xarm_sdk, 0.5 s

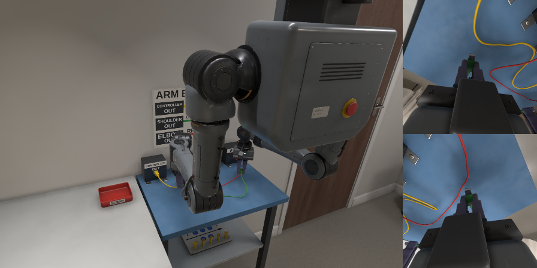R 416 -154 66, 0 0 -100, -54 -84 0, 15. L 417 158 65, -1 0 -100, 54 -84 -1, 15. Base. Camera -455 511 723, 82 -41 -40, -43 -90 5
right.set_servo_cartesian([416.3, -153.8, 65.9, 179.9, -0.1, -32.7])
right.set_gripper_position(135)
left.set_servo_cartesian([416.9, 157.8, 65.5, -179.6, 0.3, 32.4])
left.set_gripper_position(135)
base.move(0.0, 0.0, 0.0)

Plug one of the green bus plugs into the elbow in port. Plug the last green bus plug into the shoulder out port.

right.set_servo_cartesian([485.1, -104.3, 65.6, 180.1, -0.3, -2.6])
right.set_gripper_position(0)
left.set_servo_cartesian([485.3, 108.6, 65.2, -180.0, -0.2, 2.9])
left.set_gripper_position(0)
base.move(-0.1, 0.0, 0.0)
